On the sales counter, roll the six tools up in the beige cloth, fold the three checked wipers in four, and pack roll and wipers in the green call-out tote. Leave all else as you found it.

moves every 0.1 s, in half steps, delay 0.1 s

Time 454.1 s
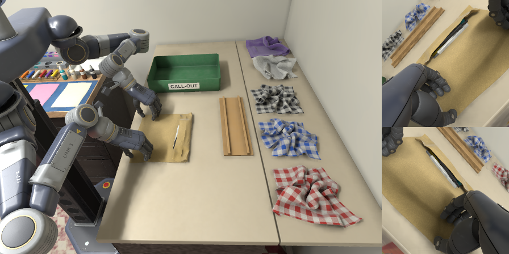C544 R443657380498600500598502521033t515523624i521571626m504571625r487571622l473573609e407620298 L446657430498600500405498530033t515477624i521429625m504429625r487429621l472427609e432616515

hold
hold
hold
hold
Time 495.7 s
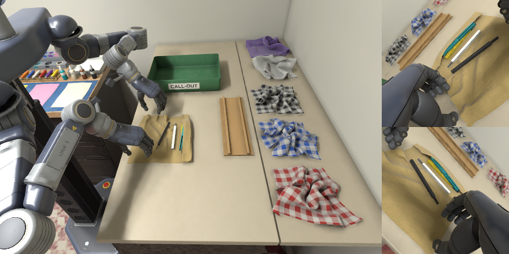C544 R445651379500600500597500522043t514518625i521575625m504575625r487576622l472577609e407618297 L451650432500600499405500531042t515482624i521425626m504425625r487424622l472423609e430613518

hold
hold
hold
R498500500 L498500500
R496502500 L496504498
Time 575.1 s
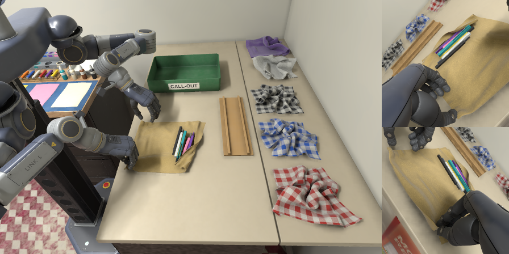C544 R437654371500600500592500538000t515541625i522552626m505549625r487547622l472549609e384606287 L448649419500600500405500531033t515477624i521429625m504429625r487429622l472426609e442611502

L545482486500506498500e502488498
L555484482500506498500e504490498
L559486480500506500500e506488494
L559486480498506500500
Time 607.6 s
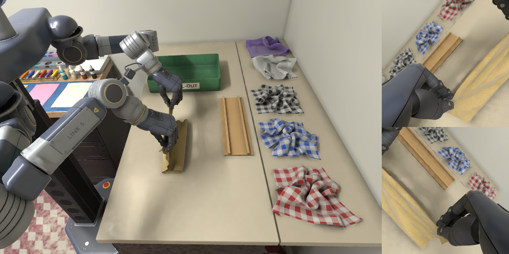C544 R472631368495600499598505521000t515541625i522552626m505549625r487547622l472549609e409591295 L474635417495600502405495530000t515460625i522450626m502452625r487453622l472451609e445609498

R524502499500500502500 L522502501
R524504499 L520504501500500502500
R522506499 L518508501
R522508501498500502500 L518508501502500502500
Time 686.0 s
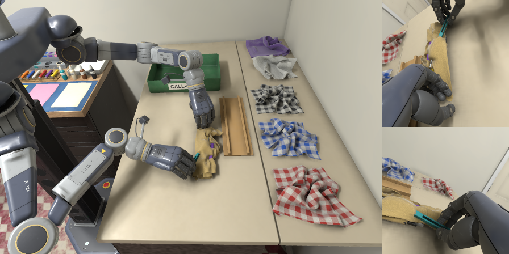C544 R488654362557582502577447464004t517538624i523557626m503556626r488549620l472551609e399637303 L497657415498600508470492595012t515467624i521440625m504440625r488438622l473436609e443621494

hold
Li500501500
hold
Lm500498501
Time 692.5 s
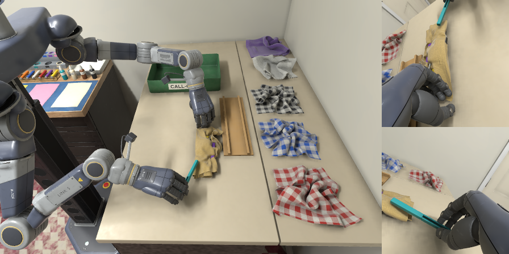C544 R483651339550586508583454469004t517538624i523557626m503556626r488549620l472551609e372656314 L497657416498600508470492595013t515467624i521439626m504439625r488438622l473436609e443621494

R516488461503486516500 Li501495501
R517488463505486516500
R521490467505486516500
R525494471503486516500
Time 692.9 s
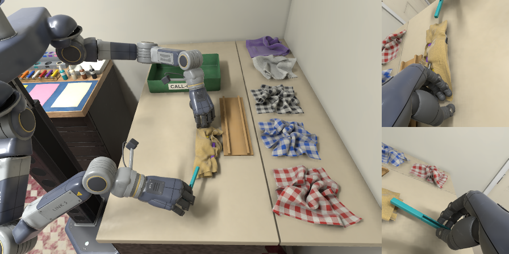C544 R487649331537592515591467477004t517538624i523557626m503556626r488549620l472551609e378643302 L497657416498600508470492595013t515467624i521439625m504439625r488438622l473436609e443621494

R529496473503486518500
R533500477503486520500
R537502479503486520500e553448480 Li500495501
R539502481503488518500e557454488
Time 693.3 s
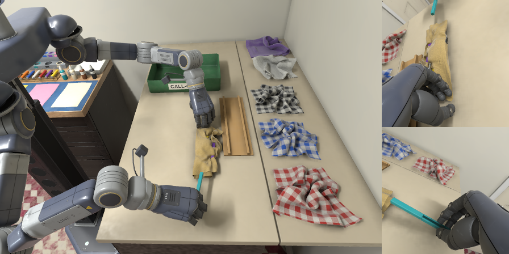C544 R493649326523595520597480486004t517538624i523557626m503556626r488549620l472551609e385634297 L497657416498600508470492595013t515467624i521439625m504439625r488438622l473436609e443621494

R539504481501488518500e558456494
R535506483501488516500e556462500
R529506487501490514500e548474506
R518508493502492510500
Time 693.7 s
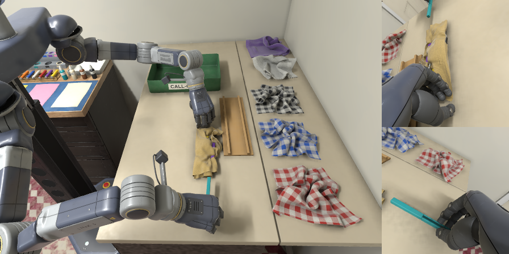C544 R501651321507597524600494495004t517538624i523557626m503556626r488549620l472551609e397625295 L497657416498600508470492595013t515467624i521439625m504439625r488438622l473436609e443621494

R510512496500496506500
R506514498 Li500495502
R500514500500500500500
R498514502
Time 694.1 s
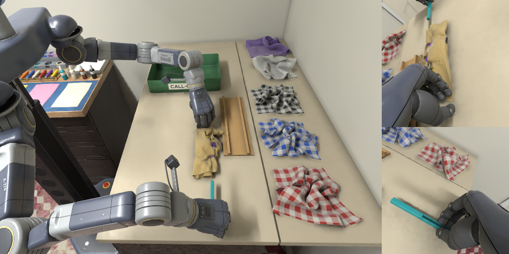C544 R504653320501597524600500499004t517538624i523557626m503556626r488549620l472551609e402623297 L497657416498600508470492595013t515467624i521439625m504439625r488438622l473436609e443621494

R500512502
R500510502
R498506502
R498504500
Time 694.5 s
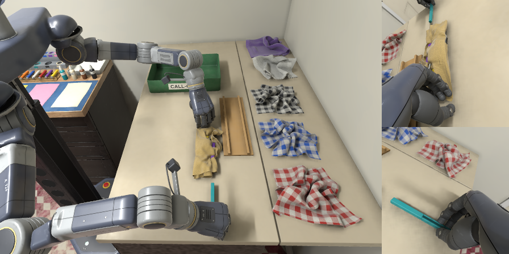C544 R504656320501597525600500499004t517538624i523557626m503556626r488549620l472551609e402625297 L497657416498600508470492595013t515467624i521440626m504439625r488438622l473436609e443621494

hold
hold
Rt501527488i497484493m501490496r500499500
Rt500513495i498492497m501495498r500499500 Li501494501
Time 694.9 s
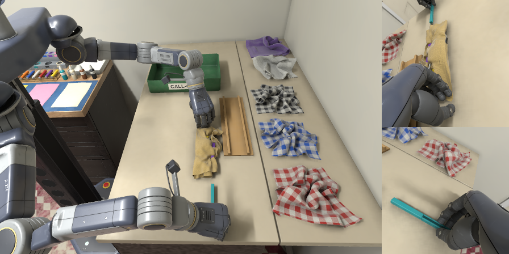C544 R504657320501597525600499499004t517538624i523557626m503556626r488549620l472551609e402625297 L497657416498600508470492595013t515467624i521439626m504439625r488438622l473436609e443621494

Rt500499500i501500500m500501500r500501500
Rt500498500i501501500m500502500r500502500l500502500
Rt500497500i501503500m499503500r500504500l500504500
Rt500497500i500504500m500504500r500505500l500505500
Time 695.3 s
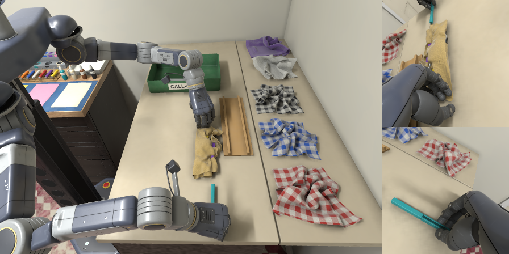C544 R504657320501597525600500499008t517535625i523559626m504557626r488549620l472552609e402625297 L497657416498600508470492595013t515467624i521439625m504439625r488438622l473436609e443621494

Rt499492500i500508500m500509500r500513501l499512500
Ri499506500m501510500r500510500l500513500
Rt499495500m500507500r500510501
Rt499498500r500507501l501506500
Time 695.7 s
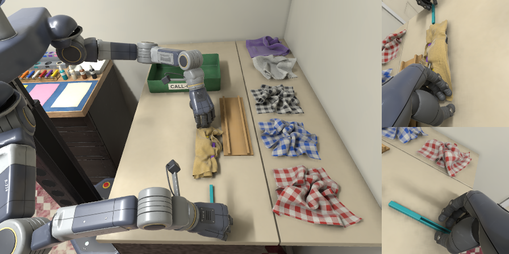C544 R504657320501597525600500499021t516529625i523565626m504565626r488560621l472563609e402625297 L497657416498600508470492595013t515467624i521439625m504439625r488438622l473436609e443621494

Rm500499500
Ri499500500 Li500495502
R498498502
hold
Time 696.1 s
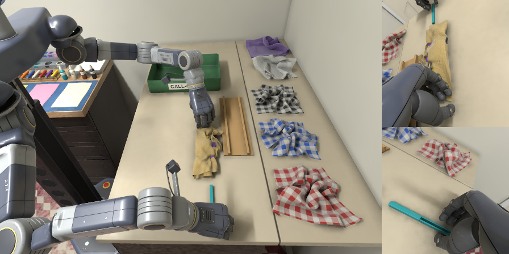C544 R504657320501597525600500499025t515527625i521566626m504566626r488566622l472569609e402625297 L497657416498600508470492595013t515467624i521439626m504439625r488438622l473436609e443621495

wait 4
R500494502 L498506504i500494501
R500490502 L498504504
R498484502 L498500504
R496478502 L498494504
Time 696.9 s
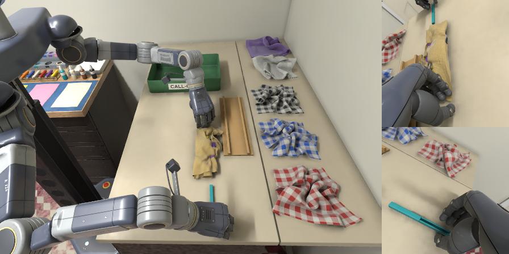C544 R504656320501597525600500499025t515527625i521566626m504566626r488567622l472569609e402625297 L497657416498600508470492595013t515467624i521439626m504439625r488438622l473436609e443621495

R496470502 L498488504
R496466504 L498482504i500499500
R492468510498498500500 L496478504i500504499
R489472516496494498500e502482494 L496478504i500505499
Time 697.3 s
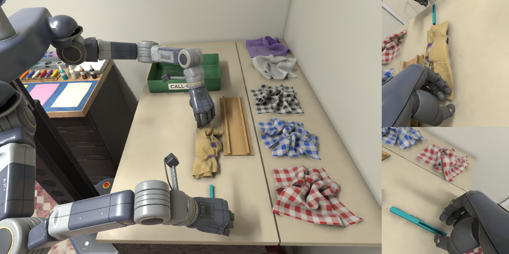C544 R503649320501597524600500499025t515527625i521566626m504566626r488567622l472569609e402622296 L497654416498600509470491595016t515467624i521434627m504439625r488438622l473436609e444619495

R487478526494492498500 L498478504
R483482533492490496500 L498478502
R478488541490486494500 L498480504498500500500
R476492547488484494500 L496480506498498500500
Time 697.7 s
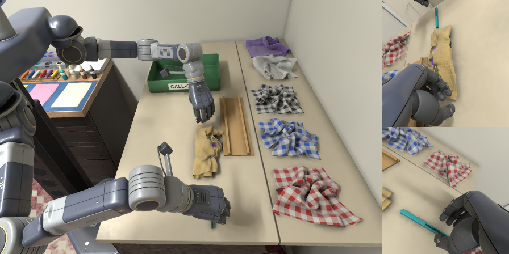C544 R501645325502598520600497505025t515527625i521566626m504566626r488567622l472569609e402620295 L497650417498600509470491595013t515467624i521439626m504439625r488438622l473436609e444617495

R476492551488484496500 L498480510496494500500
R476492549488484496500 L500482510496490498500
R478492549488484494500e502492498 L500484512494486498500
R478492549488486494500 L500484512494486498500
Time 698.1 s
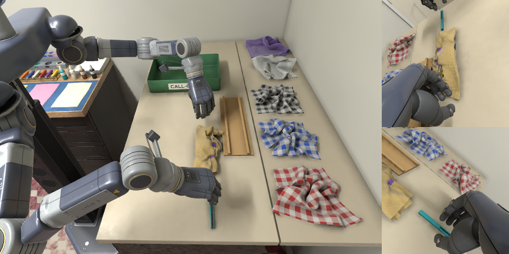C544 R496644335504599511598494517025t515527625i521566626m504566626r488567622l472569609e401620295 L496646418498600506466493594013t515467624i521439626m504439625r488438622l473436609e444617497

R478492541490488496500 L500488512494488498500e491498518
R481494535492488496500 L500490510494488498500
R487496526494492498500 L500494508496492498500
R491496516496494498500 L498496506498494500500
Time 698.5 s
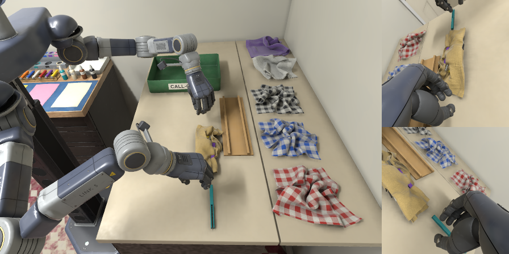C544 R492642344507600504596492528025t515527625i521566626m504566626r488567622l472569609e401619295 L497643420499600501456498590013t515467624i521439626m504439625r488438622l473436609e442617501

R496498508
hold
R498498502
hold
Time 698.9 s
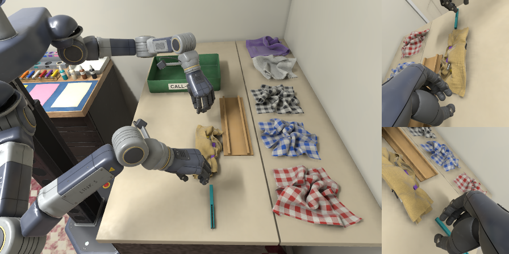C544 R491642346508600503595491530025t515527625i521566626m504566626r488567622l472569609e401619295 L497643421499600501454499589013t515467624i521439626m504439625r488438622l473436609e441617501

hold
hold
L500500498500496498500t500509500i500492500m500491500r500492499l500491500
R496498500 L502500494500490498500t500517500i500483500m500483500r500484500l500487501
R492498500 L504502488500482500500t500517500i500483500m500483500r500485500l500487500
